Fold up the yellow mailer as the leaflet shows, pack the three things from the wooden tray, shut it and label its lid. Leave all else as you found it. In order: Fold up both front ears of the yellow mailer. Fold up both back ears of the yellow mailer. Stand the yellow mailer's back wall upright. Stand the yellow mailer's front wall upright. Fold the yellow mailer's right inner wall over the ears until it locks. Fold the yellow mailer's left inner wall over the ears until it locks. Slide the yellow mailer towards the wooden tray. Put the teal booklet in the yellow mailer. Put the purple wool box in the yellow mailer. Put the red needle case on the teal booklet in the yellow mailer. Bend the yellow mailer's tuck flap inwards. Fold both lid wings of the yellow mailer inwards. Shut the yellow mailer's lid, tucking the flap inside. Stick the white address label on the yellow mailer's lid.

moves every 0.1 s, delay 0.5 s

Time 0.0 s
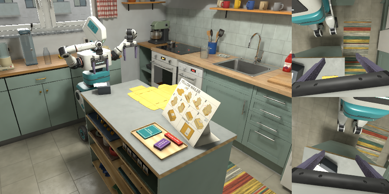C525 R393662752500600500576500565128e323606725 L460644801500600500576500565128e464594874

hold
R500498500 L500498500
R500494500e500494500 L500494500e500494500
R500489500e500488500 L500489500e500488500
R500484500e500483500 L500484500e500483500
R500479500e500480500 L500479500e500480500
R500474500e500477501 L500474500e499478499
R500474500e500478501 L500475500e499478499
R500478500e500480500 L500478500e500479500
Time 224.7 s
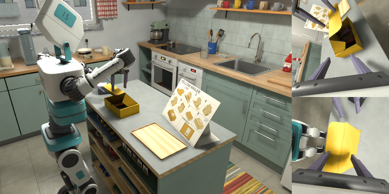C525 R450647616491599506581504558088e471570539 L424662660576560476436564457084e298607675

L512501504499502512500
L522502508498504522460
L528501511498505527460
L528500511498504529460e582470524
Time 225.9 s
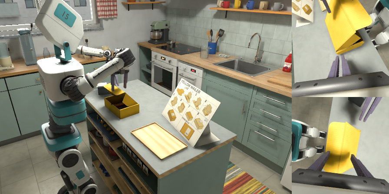C525 R450647616491599506581504558088e471569539 L444663666518592465407503462006e358590687

L531522469501493505500
L525523465501496502500
L521524463
L517523464e518509482
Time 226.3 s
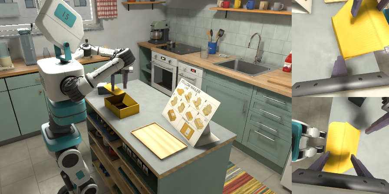C525 R450647616491599506581504558088e471569539 L460668658499593463414480452000e387593675

L508514476
L499505489
L496500498
L497500500
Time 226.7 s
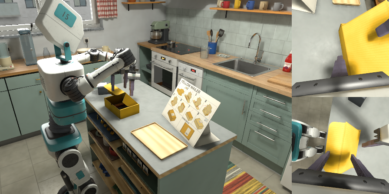C525 R450647616491599506581504558088e471569539 L472678643496593464419475446000e401600664

hold
hold
hold
R500509500 L499500499
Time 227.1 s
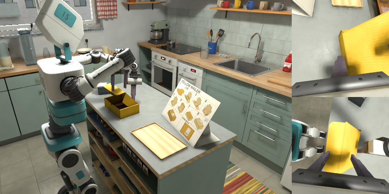C525 R450647616491599506581504558088e471569539 L473681636497593464419476446000e402600662

R501518500 L497500497
R501524500
R501526501
R503526501 L500500500
R504524502501500499500
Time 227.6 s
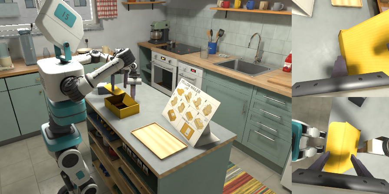C525 R450648616491599506581504558088e471570539 L473681636497593464419476446000e402599663

R504521503502500498500
R504517503503500496500
R503511502
R502505502
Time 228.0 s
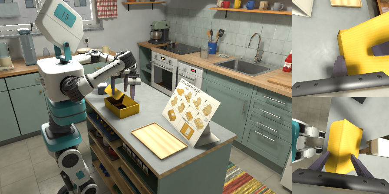C525 R450658616490599506581504558089e473575541 L472681635497593464419477446000e401599663

R503503502
R502502501501500499500
R502502501
R502501501
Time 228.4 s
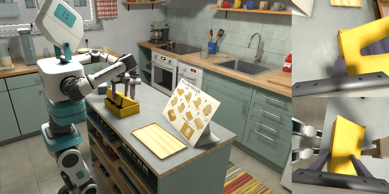C525 R451666617493599508581501559089e473577542 L472681635497593464419477446000e401599663

hold
hold
R501505500503501495500
R500510498506501491500e495486497
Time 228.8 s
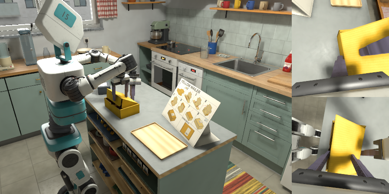C525 R451667617494599509581500559089e473577542 L472681635497593464419477446000e401599663

R499511497507500491500
R498510496505500494523
R494508495500500500500
R490507493496500505500
R490508493494500507500
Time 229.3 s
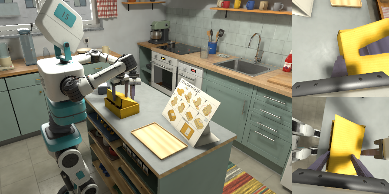C525 R451668617498599511581495558089e472575541 L472681635497593464419477446000e401599663

R495509496494500508500
R499509498495500507500
R499509499497500505500
R500507500498500503500
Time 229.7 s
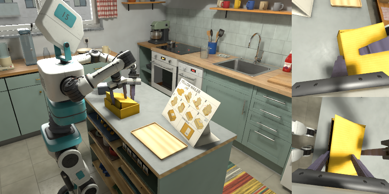C525 R449671615505599517581487557091e472573541 L472681635497593464419476446000e401599663

R500506500
hold
R500504500
hold
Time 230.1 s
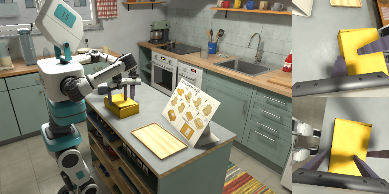C525 R447674614496599510581498558112e473578542 L472682635497593464419476446000e401599663

hold
R502482497 L505486507500500500510
R505462492499500501497 L507471514500500500509
R512462478500502500497 L502462516
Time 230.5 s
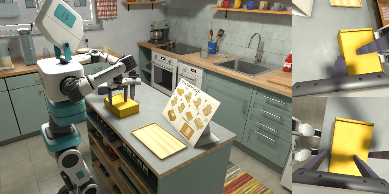C525 R447675614495599509581499558112e474579542 L472681635497593464419476446000e401599663

R519475463501504500494e508483456 L493464517501501499514
R524484456501505500500e508487449 L487472524504504495500
R525488455500505499495 L481482530506507491510
R525489455500505499500 L477492534508509488500
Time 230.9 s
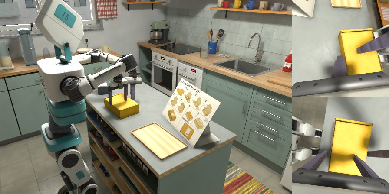C525 R448667612495599509581499558112e474575539 L473675638497593464419476446000e402597663

R526488454501505499497 L476499535509511486513e455486528
R526489453501505499500 L477502535509511486500
R525489453500505499497 L477503535509511486505
R525489454500505498500e490507448 L476503535510511486500
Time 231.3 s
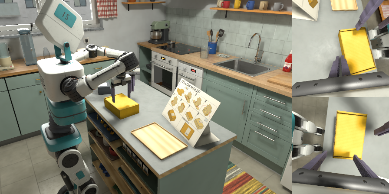C525 R458659595496599511585497552104e477570518 L468663648502595469415486450009e392588670

R526489455500505498500e486509449 L476502535510511486504
R526489454500506499500e484514451 L477501534509511486500
R526489454500506499495 L477502534509511486505
R526489454500505498500 L477501534510511486500
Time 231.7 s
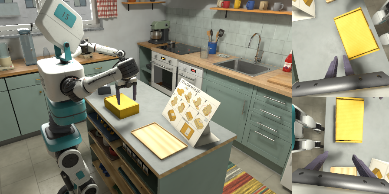C525 R469654575499599514589495546098e476572492 L458663664519596481407511464027e371585682

R526489453500505498497 L477501533510510486504
R526489453500505499500 L477501533510510486500
R525489457500505499500 L478501531509510487500
R516494473 L486501520505506492500
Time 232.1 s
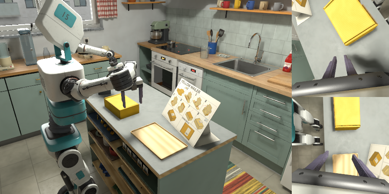C525 R479649555502599516592492538093e469578470 L448664679538592490408536483036e348588688

R506498490 L495501507502502498500
hold
L501500500
hold
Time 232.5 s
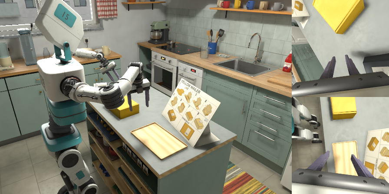C525 R490644535505598518594490531090e460591455 L438664693556583495417556504040e327597687

hold
B499500504
B497500517
B493500535
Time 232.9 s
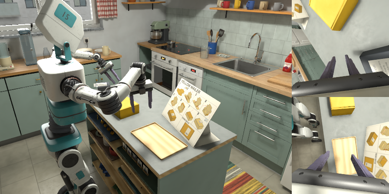C525 R492644533505598517595490531090e460592454 L437664695557582496418557507040e325597687

R500499502 L498500501 B490500551
B489499560
B489499562
L500500500 B489499558
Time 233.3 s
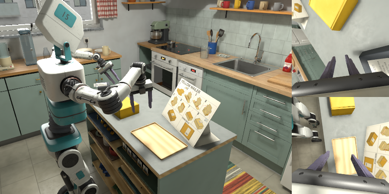C525 R492644535505599517594490532090e461592455 L434664696557582497418557505040e322597686

B490500549
L500500500 B493500535
R500500499 B497500516
R501501499 L503501500
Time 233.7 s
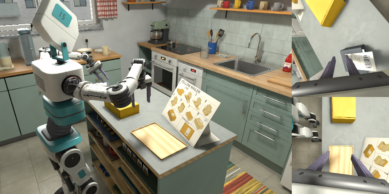C525 R489644555502599517587490548090e473591471 L405664703557582507419557491040e296597674

hold
hold
hold
hold
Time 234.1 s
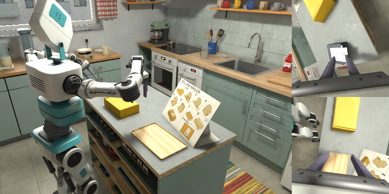C525 R486644566500599517581490557090e479591481 L385664705556582513420558482040e281598664

hold
L497513500
L495526501
L502529503
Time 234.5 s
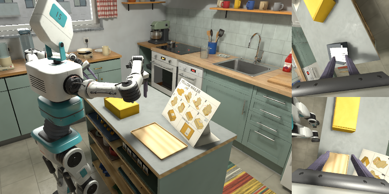C525 R486644566500599517582490557090e479592481 L387664705556582513420557482040e282597664

L511522503
L512509502
L509496502500500500472
L506488502
L505486501
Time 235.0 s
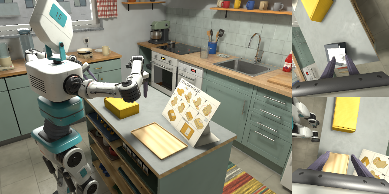C525 R486644566500599517582490557090e479592481 L385671705556582513420557482040e283599665

L503490501
L498499500
L496500499
hold
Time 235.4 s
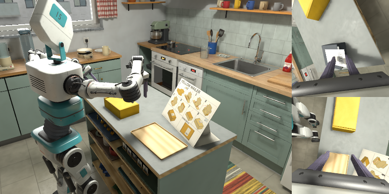C525 R486644566500599517582490557090e479592481 L390674706556582512420557482040e286599667

hold
L500500500500500500488
hold
hold
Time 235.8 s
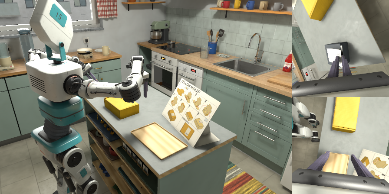C525 R486644566500599517582490557090e479592481 L390671706556582512420557482012e286599667

hold
hold
hold
hold
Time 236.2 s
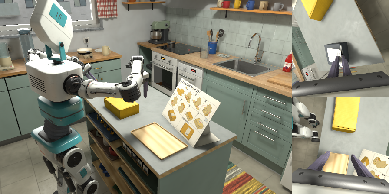C525 R486644566500599517582490557090e479592481 L390671706556582513420557482012e285599667

hold
hold
hold
hold
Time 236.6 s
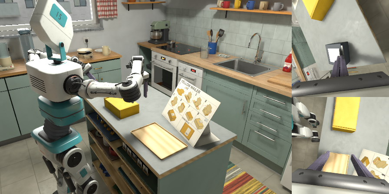C525 R486644566500599517582490557090e479592481 L390671706557581513421558482000e285599667

L499482500
L499464500
L502459501500500502500e503486500
L509459502499501504500
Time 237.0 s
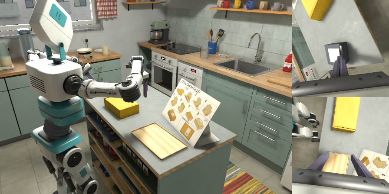C525 R486644566500599517582490557090e479592481 L389671706556582512420557482000e285599666

L515461503499500506500
L516465503499500506500
L510478502499500504500
hold
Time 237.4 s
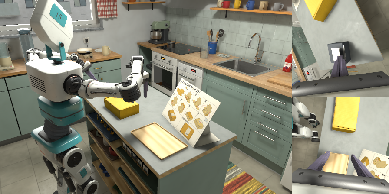C525 R486644566500599517582490557090e479592481 L389661706556582513420557482000e285595666

hold
hold
L500500500
hold
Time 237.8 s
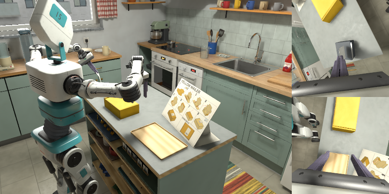C525 R486644566500599517582490557090e479592481 L395645707549586511416551482000e294588669

L507500491500499500500
L519500475500497500500
L528500463500495500500e513488502
L530499460500494500500e518485502
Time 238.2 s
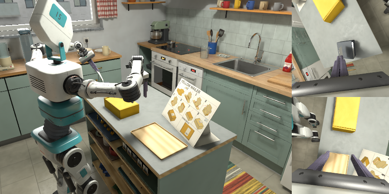C525 R486644566500599517582490557090e479592481 L395644707549587511415550482000e294588669

L530499460500494500500e521484502
L529500460500495500500
L529500460500495500500
L530500460500495499500
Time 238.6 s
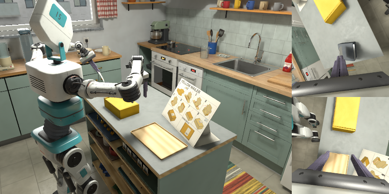C525 R486644566500599517582490557090e479592481 L401645700548587512416550479000e297586669

L530499460500494499500
L529500460499494500500e540482495
L529500460499495500500
L530500460500495500500
